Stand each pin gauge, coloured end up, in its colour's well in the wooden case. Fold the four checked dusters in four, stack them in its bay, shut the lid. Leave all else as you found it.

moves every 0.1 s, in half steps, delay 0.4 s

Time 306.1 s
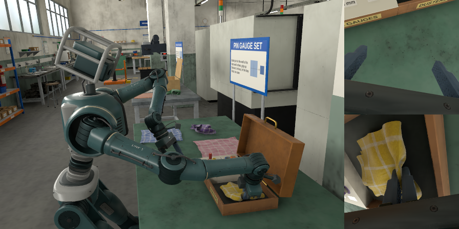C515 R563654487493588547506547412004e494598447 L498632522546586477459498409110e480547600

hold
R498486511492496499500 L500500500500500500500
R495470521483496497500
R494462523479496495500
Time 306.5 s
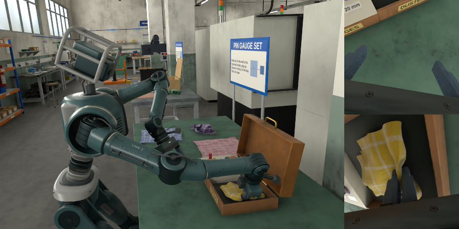C515 R563654487493588547506547412004e494598447 L499633517546585474451500413110e481548596

R493462522479496495500
R492462520479496495500
R490462521481496497500
R493460517482496498500
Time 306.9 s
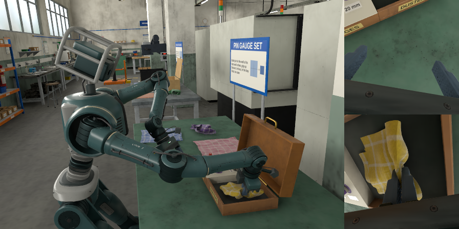C515 R563648491495593536509536407003e495595447 L499633517546585474451500413110e481548596

R495458513483498497500
R494456512482498495500
R494456512482498495500
R496456512482496498500
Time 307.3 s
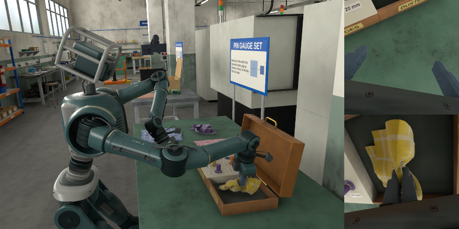C515 R561641494496597524512524404003e497590448 L499633517546585474451500413110e481548596

R495456511482496498500
R494456512483498497500
R494458509483498497500
R497474507489498498500
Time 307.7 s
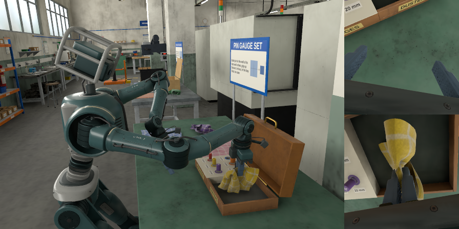C515 R560631497498599511515511402003e499584451 L499633517546585474451500413110e481548596

hold
hold
hold
hold
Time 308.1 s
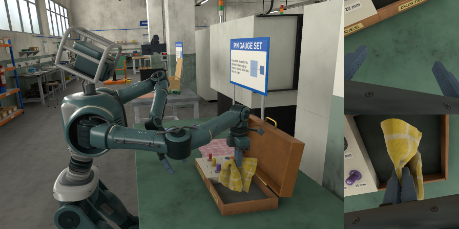C515 R560623499500600500516500401003e500579455 L499633517546585474451500413110e481548596

hold
hold
hold
hold
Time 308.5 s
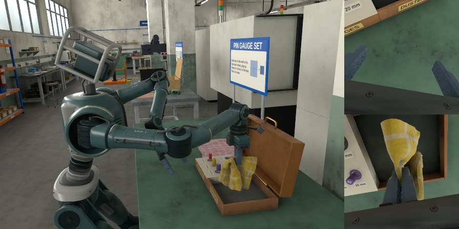C515 R560623499500600500516500401003e500579455 L499633517546585474451500413110e481548596

hold
hold
hold
hold
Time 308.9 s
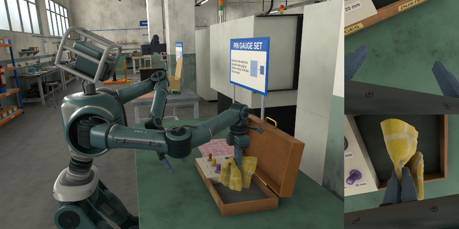C515 R560623499500600500516500401003e500579455 L499633517546585474451500413110e481548596

hold
hold
hold
hold
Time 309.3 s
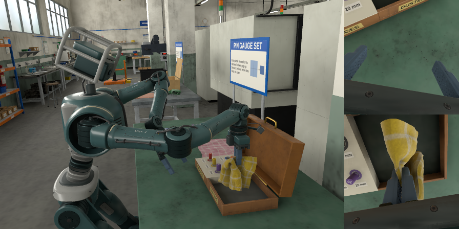C515 R560623499500600500516500401003e500579455 L499633517546585474451500413110e481548596

hold
hold
hold
hold
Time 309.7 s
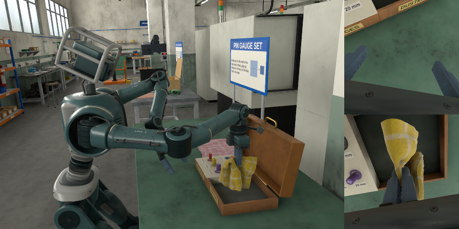C515 R560623499500600500516500401003e500579455 L499633517546585474451500413110e481548596

R481492501 L486494522501504502500
R464484501 L470488545502510503500e482476544
R454480500500502500500 L464486557502512503500e477472558
R454480500 L464486557502512503500e474476557
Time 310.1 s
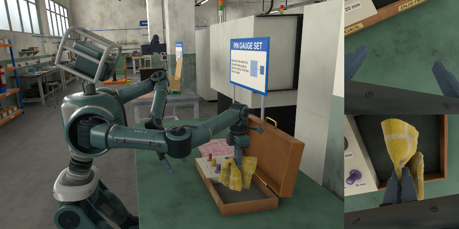C515 R560623499500600500516500401003e500579455 L499633517546585474451500413110e481548596

R457482501 L466488556502512503500e472480561
R457482501 L466488556502510503500e468480559
R457480501e491488472 L464488557502510503500
R457480501e491478472 L464488557502512503500
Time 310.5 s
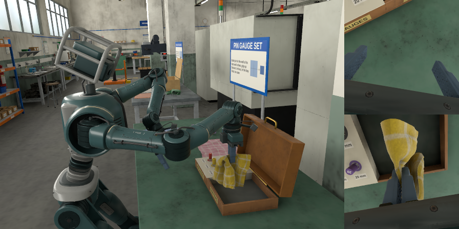C515 R551620499500600500516500401003e498579448 L492630528542586472444500417110e477543607

R455480502 L466486556503512505500
R453484503e489480474 L468488552503510505500
R446498503503500500500e487486470 L475494527502512503500
R436512503507502503500e481500462 L483500504500514500500
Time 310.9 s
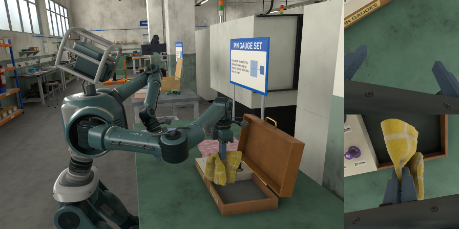C515 R542616500500600500515500401003e496577443 L485627540538587469438500422110e469539620

R432520504510500503500 L490504492502514499500
R432520504511500502500 L490506490501512502500
R431518507511500502500 L490504490500512500500
R430518505510500503500 L490504490500514500500
